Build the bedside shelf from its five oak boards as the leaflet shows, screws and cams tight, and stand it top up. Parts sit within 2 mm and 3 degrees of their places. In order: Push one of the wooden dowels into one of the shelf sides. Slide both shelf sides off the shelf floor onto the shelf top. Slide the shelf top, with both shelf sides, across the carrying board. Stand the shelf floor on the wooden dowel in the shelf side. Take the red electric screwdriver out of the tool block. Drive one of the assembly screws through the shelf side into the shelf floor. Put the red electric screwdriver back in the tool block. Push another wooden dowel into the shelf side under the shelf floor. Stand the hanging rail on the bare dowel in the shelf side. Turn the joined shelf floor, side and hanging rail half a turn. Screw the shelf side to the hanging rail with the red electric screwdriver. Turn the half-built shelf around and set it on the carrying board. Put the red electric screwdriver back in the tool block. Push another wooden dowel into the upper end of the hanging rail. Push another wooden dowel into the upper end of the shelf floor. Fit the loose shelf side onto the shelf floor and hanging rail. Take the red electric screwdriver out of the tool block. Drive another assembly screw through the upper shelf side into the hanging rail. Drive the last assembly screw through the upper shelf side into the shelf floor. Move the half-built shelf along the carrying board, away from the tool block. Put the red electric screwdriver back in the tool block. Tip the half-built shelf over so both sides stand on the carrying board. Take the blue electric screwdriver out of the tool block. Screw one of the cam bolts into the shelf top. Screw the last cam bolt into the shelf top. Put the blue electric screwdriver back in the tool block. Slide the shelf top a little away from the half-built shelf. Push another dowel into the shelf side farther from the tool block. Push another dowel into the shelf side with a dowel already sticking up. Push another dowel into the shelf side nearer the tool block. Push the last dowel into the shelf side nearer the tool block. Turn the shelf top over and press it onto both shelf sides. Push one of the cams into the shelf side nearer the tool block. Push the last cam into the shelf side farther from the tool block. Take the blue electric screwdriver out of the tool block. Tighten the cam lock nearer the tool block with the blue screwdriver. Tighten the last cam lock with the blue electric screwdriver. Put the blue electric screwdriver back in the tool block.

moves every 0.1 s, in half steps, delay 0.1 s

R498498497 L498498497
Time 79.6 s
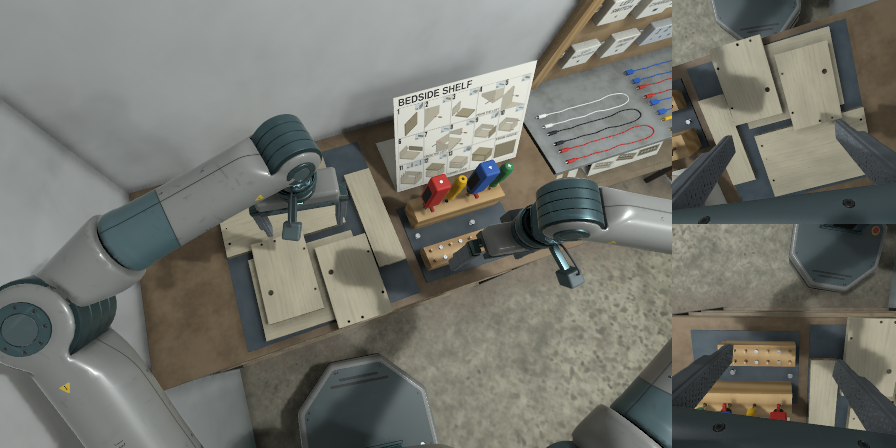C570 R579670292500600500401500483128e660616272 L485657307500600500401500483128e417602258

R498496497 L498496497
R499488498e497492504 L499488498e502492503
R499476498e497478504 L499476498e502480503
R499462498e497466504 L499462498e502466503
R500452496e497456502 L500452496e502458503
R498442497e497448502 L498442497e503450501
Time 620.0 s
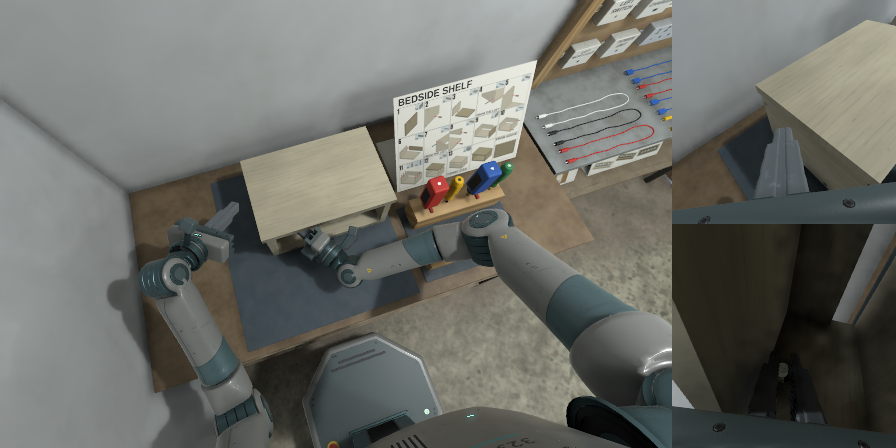C570 R460705338423488563496599513012e583668303 L438693334524557578595500470000e454695214

R491500492
hold
hold
hold
hold
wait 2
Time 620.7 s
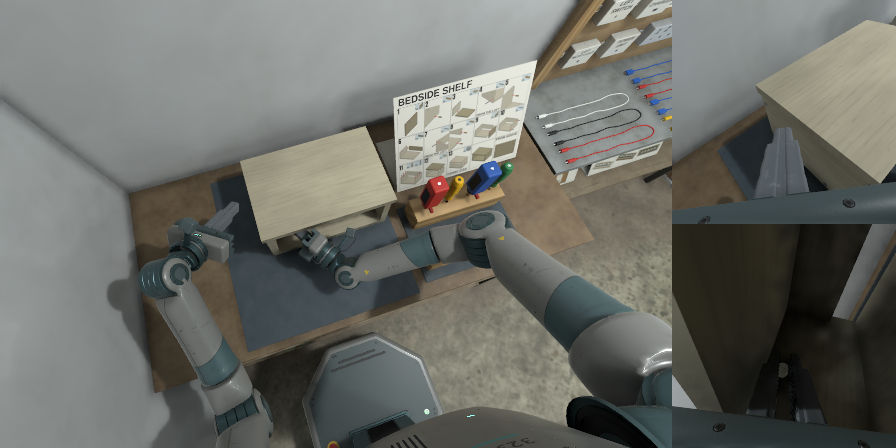C570 R458706337423488563496599513012e582669302 L438693334524557578595500470000e454695214

hold
R502496499
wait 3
R499498498
R494498497
R491498496
R490498494
hold
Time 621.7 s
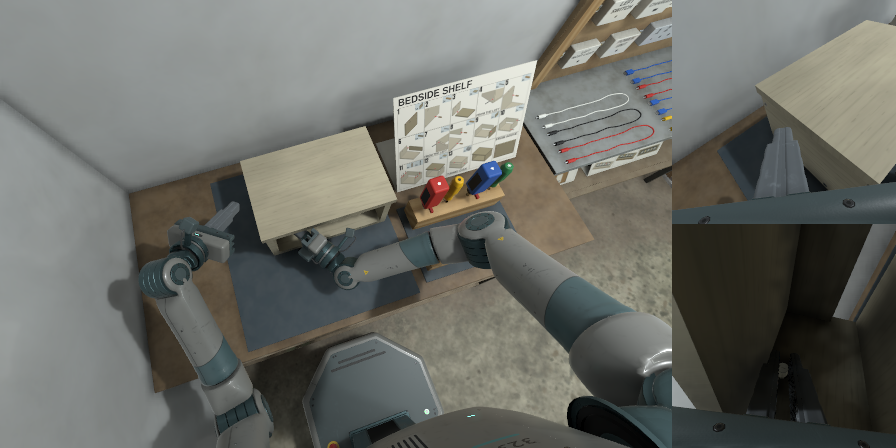C570 R458706337423488563496599513012e582669302 L439693334524557578595500470000e454695214

R490498494501498497500
hold
hold
hold
hold
R498498497
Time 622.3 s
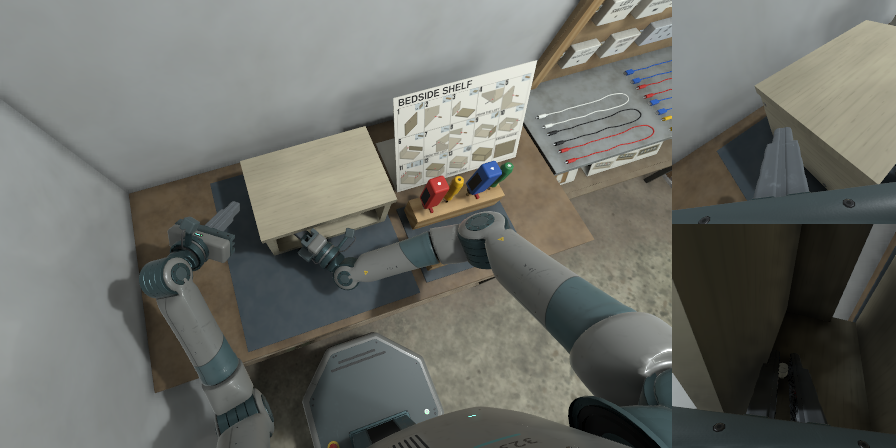C570 R458706337423489563497599514012e581669302 L439693334524557578595500470000e454695214

R503498498
R509498500
R514498501
hold
R510496501
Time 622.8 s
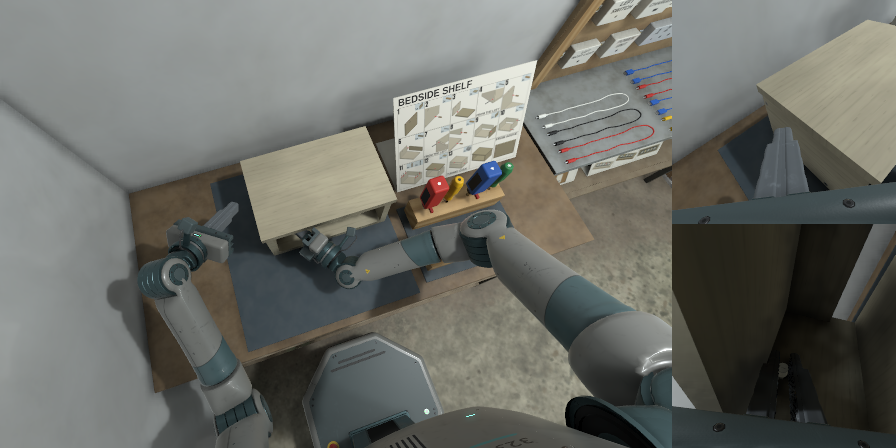C570 R459706338422489562497599514012e584668303 L438693334524557578596500470000e454695213

hold
hold
hold
R495498496
R490500494499500503500
hold
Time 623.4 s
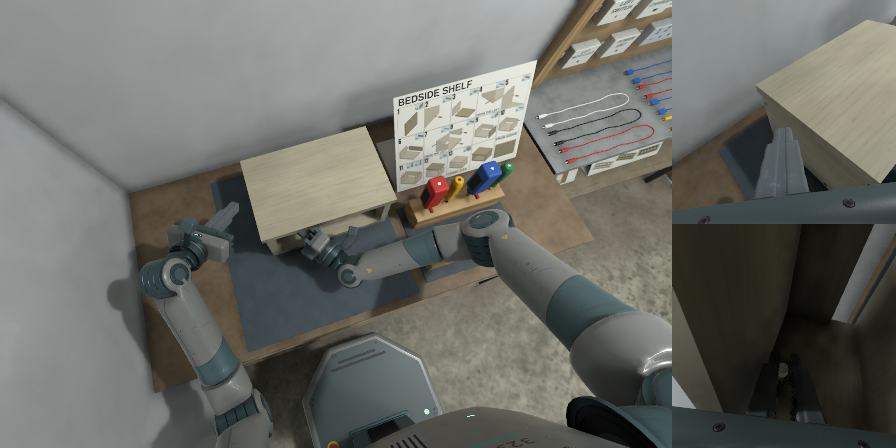C570 R459706338423489562497599514012e583669302 L438693334524557578595500470000e454695214

hold
hold
hold
R501496497
Re494494506
hold
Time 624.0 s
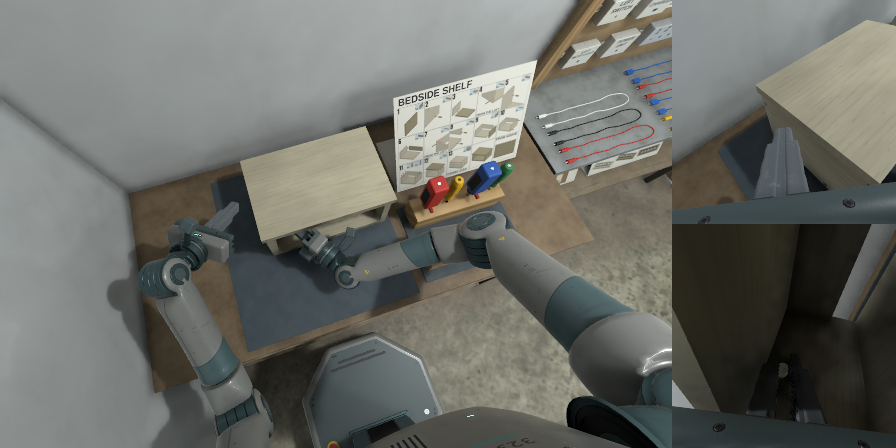C570 R458706337423488562496599513012e582669302 L438693334524557578595500470000e454695214

hold
hold
R499496498
R496496497
R493498495
R490498494
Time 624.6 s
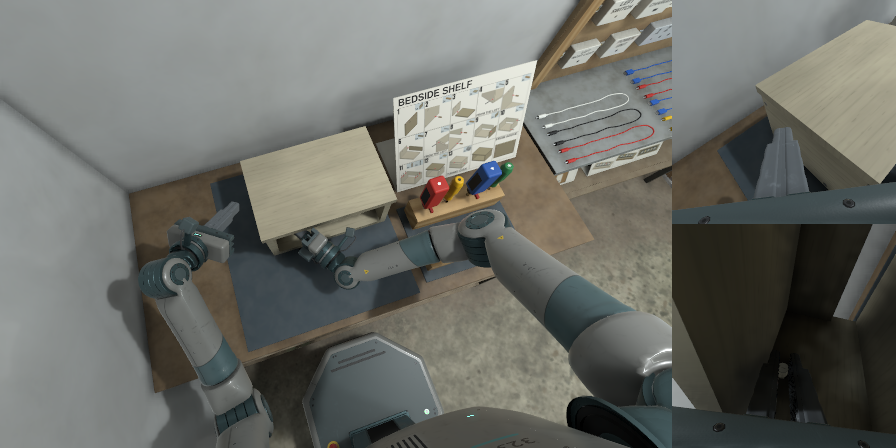C570 R458706337423488563496599513012e582669302 L438693334524557578595500470000e454695214

hold
hold
hold
R498498497
R503498498
R509498500
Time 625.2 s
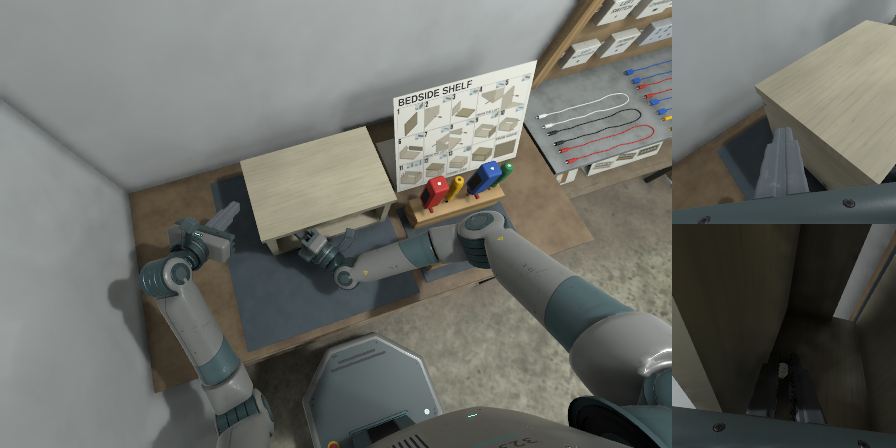C570 R458706337423488563495599513012e582669302 L438693334524557578595500470000e454695214

R514498501
R515496503
hold
hold
R502498499
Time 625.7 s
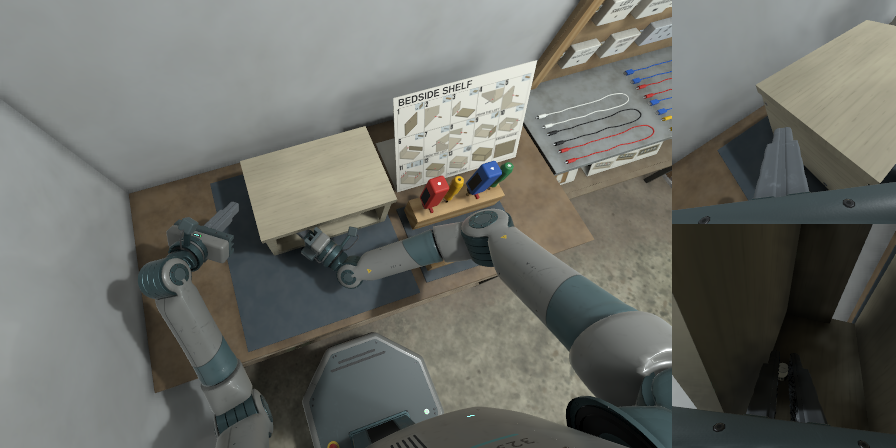C570 R460705338423488562496599513012e584668303 L438693334524557578595500470000e454695214

hold
hold
R495500496
R490500494501500497500
hold
hold
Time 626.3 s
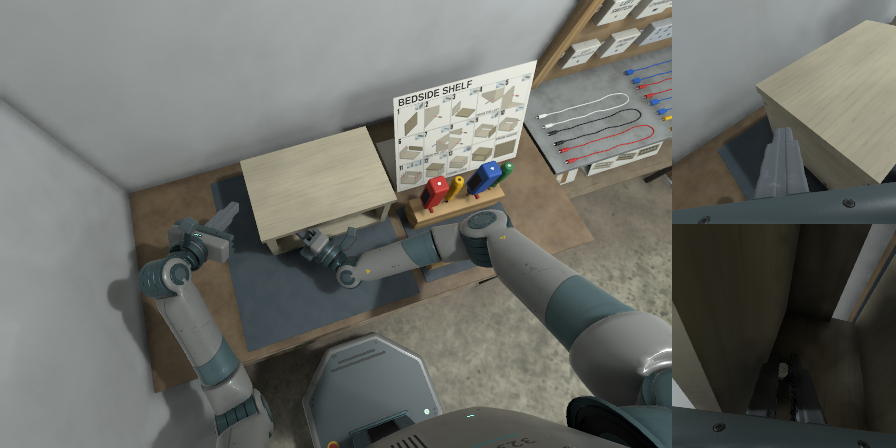C570 R458706337423489562497599513012e583669303 L438693334524557578595500470000e454695214

R499498498
hold
hold
R502496499
R502494499
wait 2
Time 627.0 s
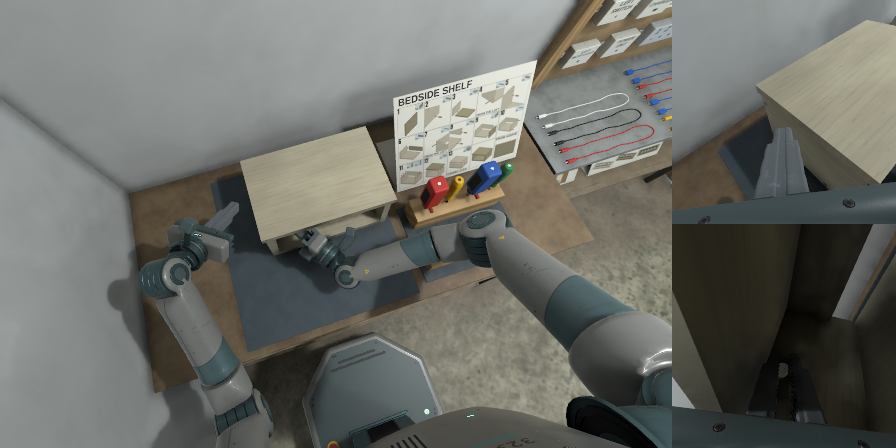C570 R458706337423489562497599513012e582668303 L438693334524557578595500470000e454695214

hold
R499498498
R495498496
R493498495
R490498494
hold
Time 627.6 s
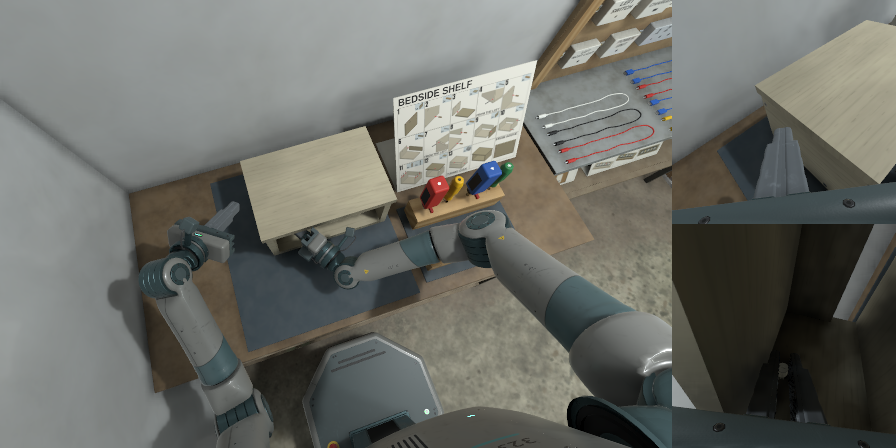C570 R458705337423489563497599513012e582669302 L439693334524557578595500470000e454695214

hold
hold
R498498497
R503498498
R509498500
R514498501
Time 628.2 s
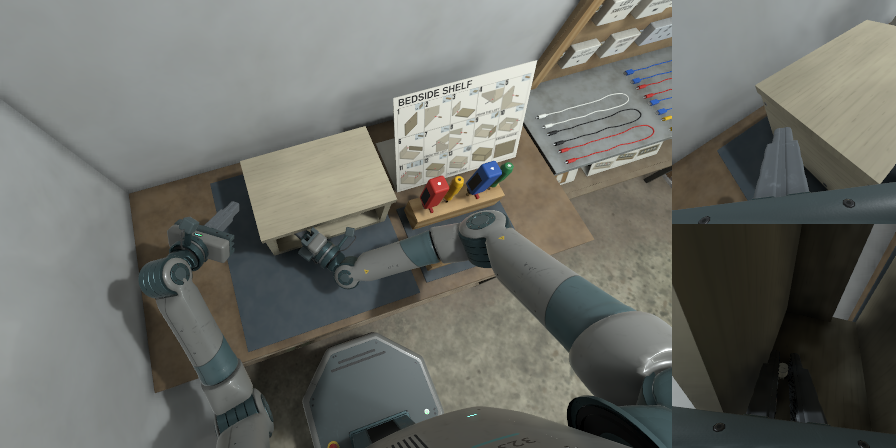C570 R458706337423489562497599513012e582669303 L438693334524557578596500470000e454695214

hold
R510496501
hold
hold
hold
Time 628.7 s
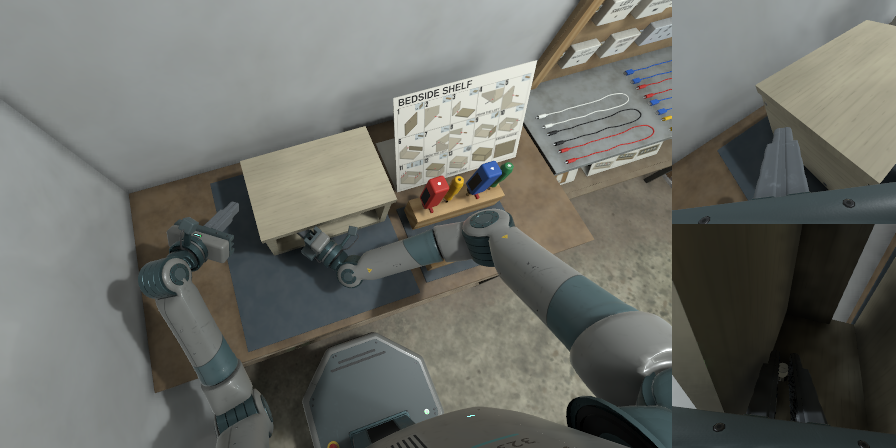C570 R460705338422489562497599513012e584668303 L438693334524557578595500470000e454695214

R495500496501500502500
R492500493
R492500493e483500498
hold
R498498497498500501500
hold
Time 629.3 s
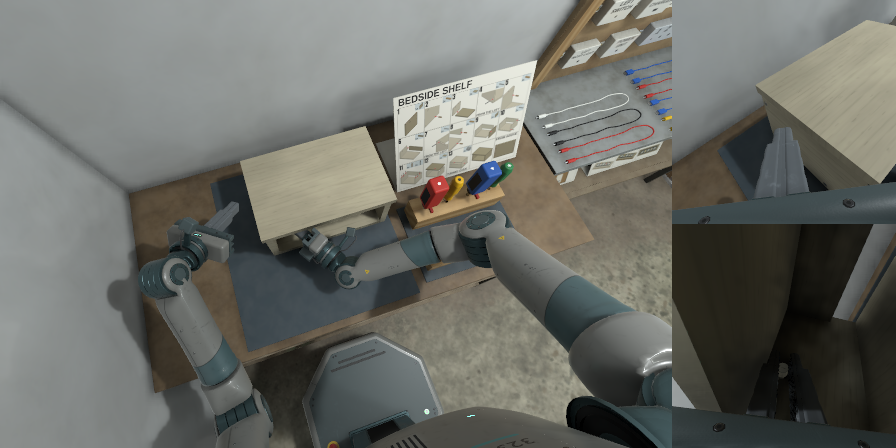C570 R458706337423488562496599514012e582668303 L438693334524557578595500470000e454695214

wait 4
R503496501
hold
hold
hold
R498498497
R495498496
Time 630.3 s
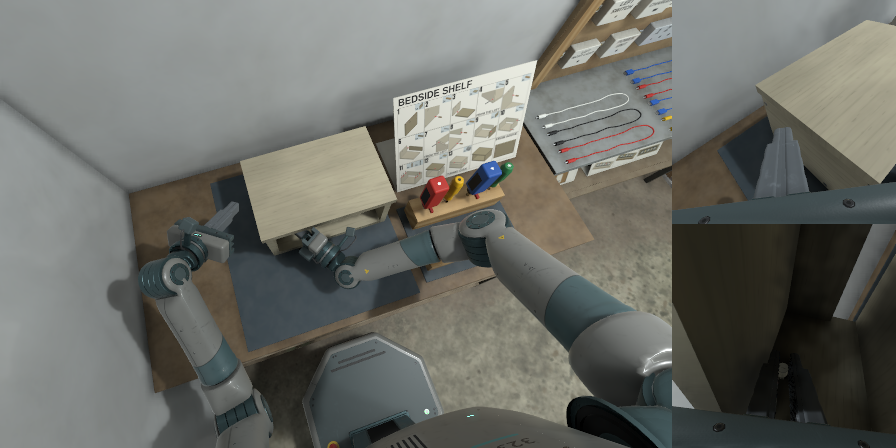C570 R458706337423489562496599513012e582668303 L438693334524557578595500470000e454695214

R493498495
R490496494
hold
R490496494
hold
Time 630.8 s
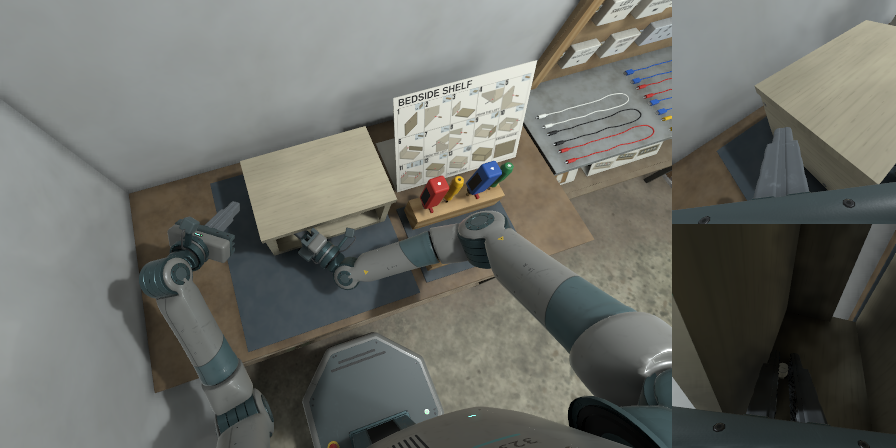C570 R458706337423488563496599513012e581669302 L439693334524557578595500470000e454695214

hold
R495496496
R499496498500500500500
R503496498
R505498497502498499500
R505498497
hold
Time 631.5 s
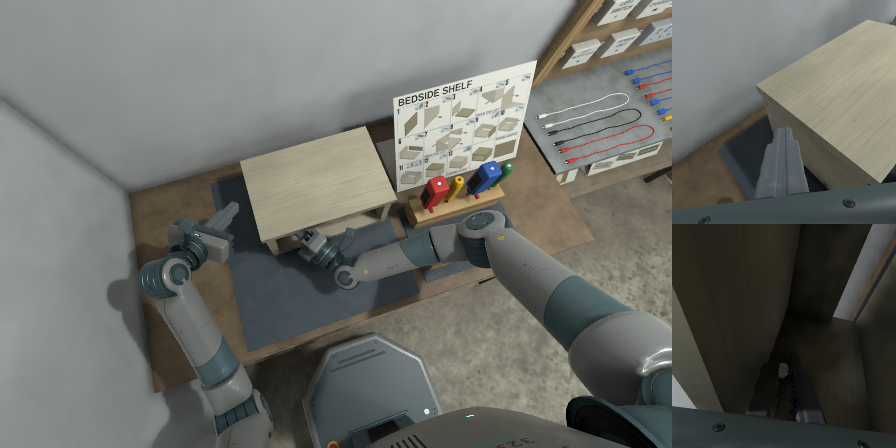C570 R458706337423489562496599513012e582669302 L438693334524557578596500470000e454695214

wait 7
R501498497
hold
hold
R504498500
R507498501
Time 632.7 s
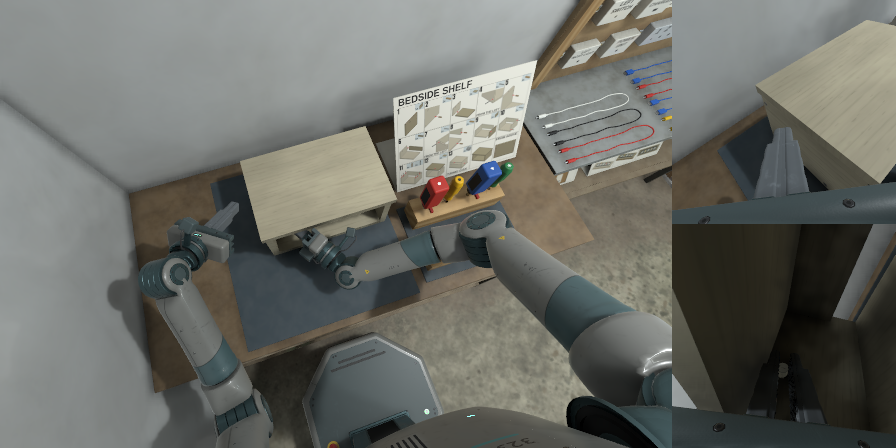C570 R458706337423489562496599514012e583669302 L438693334524557578595500470000e454695214

R509498500
R506498499
hold
hold
R496498497
R494498497
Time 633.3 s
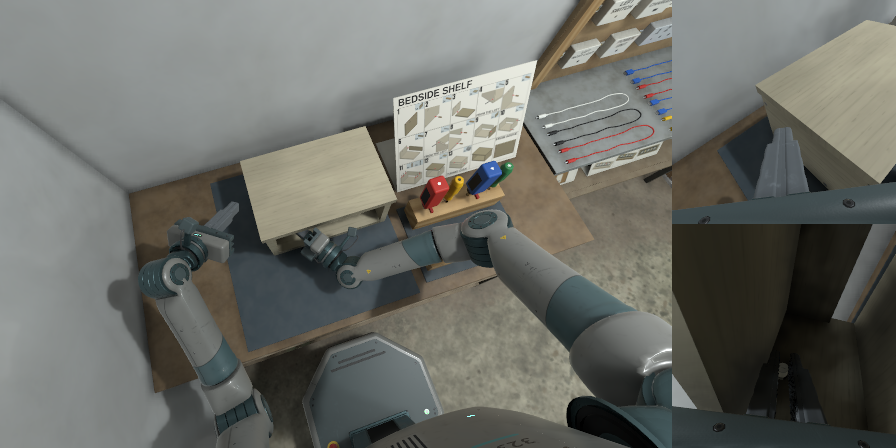C570 R459706337423489562496599514012e583669303 L438693334524557578595500470000e454695214

hold
hold
R501498497
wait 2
R499498498
R497498495
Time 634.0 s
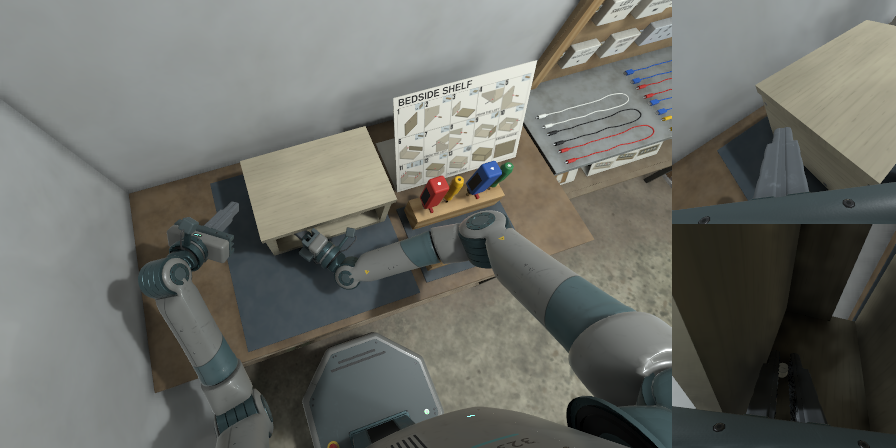C570 R458706337423489562496599514012e582669302 L438693334524557578595500470000e454695214

R494498494
R494498494
hold
R498498497
hold
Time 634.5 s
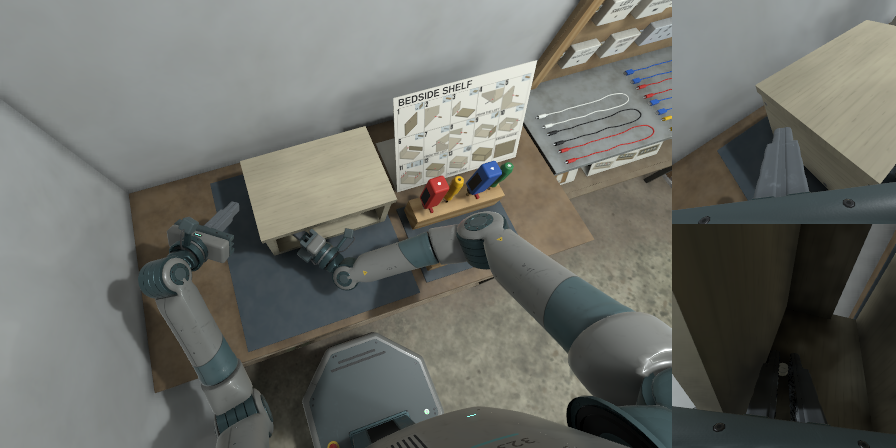C570 R457706337423489562496599514012e581669302 L438693334524557578595500470000e454695214

hold
R501498497500500500510
R502498499500500500508
hold
R503496498
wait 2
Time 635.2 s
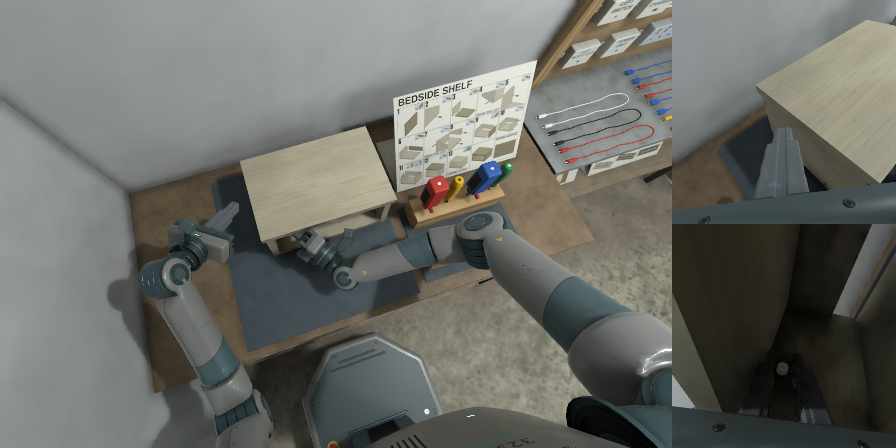C570 R457706336423489562496599514020e581669302 L438693334524557578595500470000e454695214

R507498501
R515498503
R518498504
hold
hold
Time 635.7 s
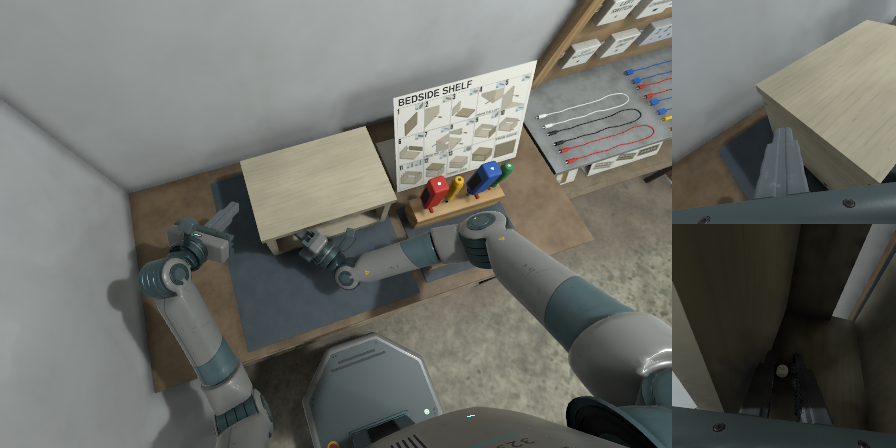C570 R459706337423489562497599513020e583669302 L438693334524557578595500470000e454695214

hold
hold
R502498499500500500480
hold
hold
hold
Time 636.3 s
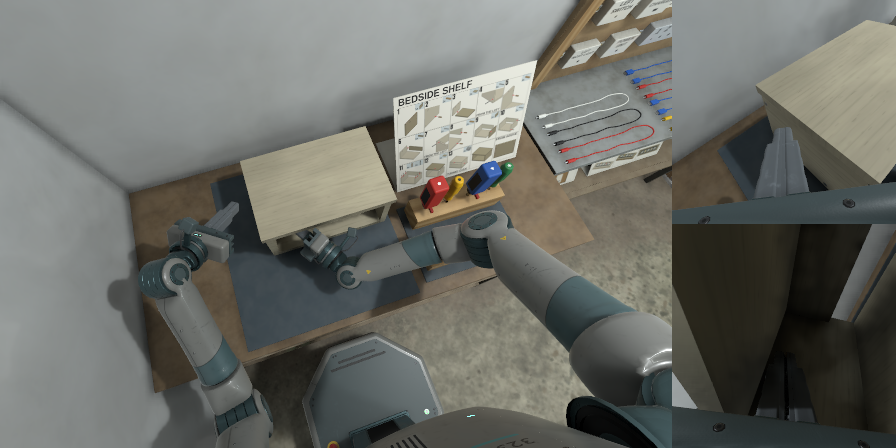C570 R459706337423489562497599513000e583669302 L438693334524557578595500470000e454695214

R499498498
R493498495e485496502
R485496494
R483496494
R486498496
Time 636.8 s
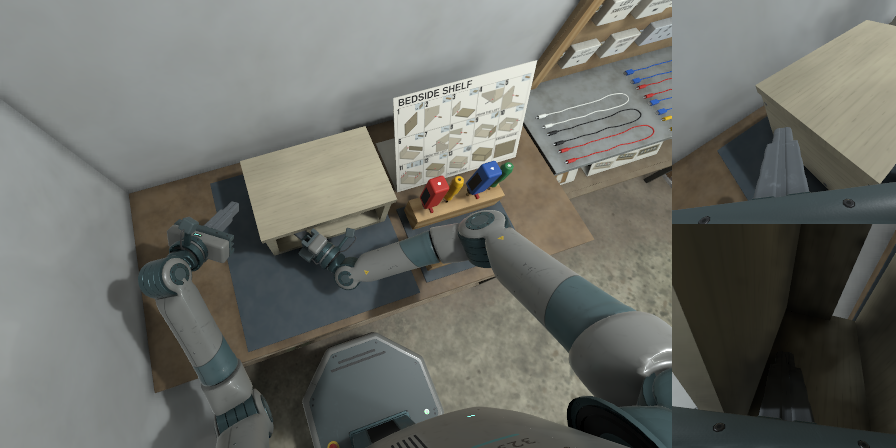C570 R457706337423489562496599513000e581668302 L438693334524557578595500470000e454695214

R493498495
hold
hold
hold
R514498497
R532498491
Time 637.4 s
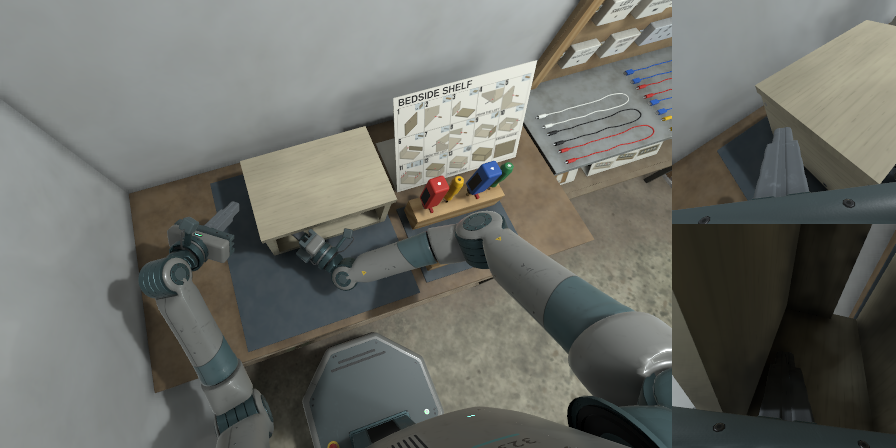C570 R457706337423489563497599513000e581669302 L438693334524557578595500470000e454695214

R549502473
R556504448
R552506434e543516487
R545504438e534514488
R528502459
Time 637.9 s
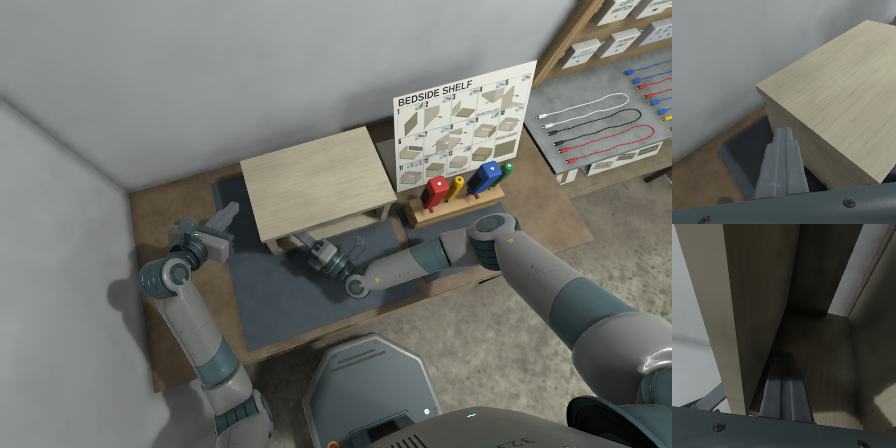C570 R466707328423489562497599513000e591671300 L438693334524557578595500470000e454695214

R513500479
hold
hold
hold
R508500477
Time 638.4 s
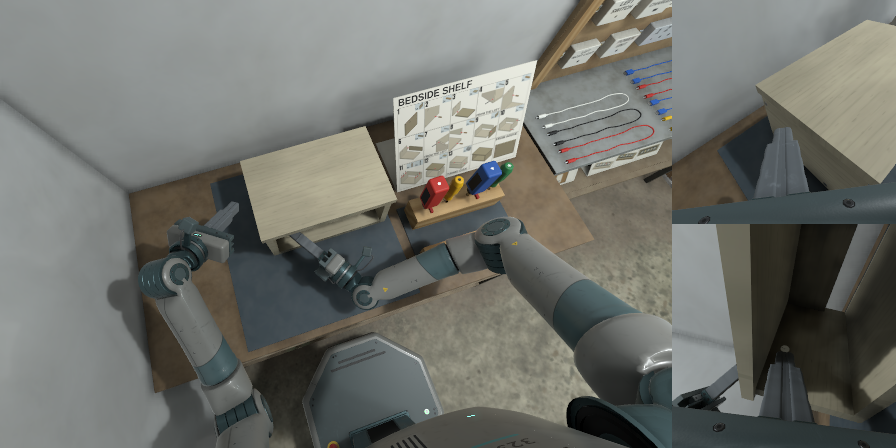C570 R469707324423489562497599513000e592672300 L438693334524557578595500470000e454695214

R516502452
R529502422e520522475
R542494407504500500500e531520473
R567464423517500497500e556502494
R590430452530498492540e581476514
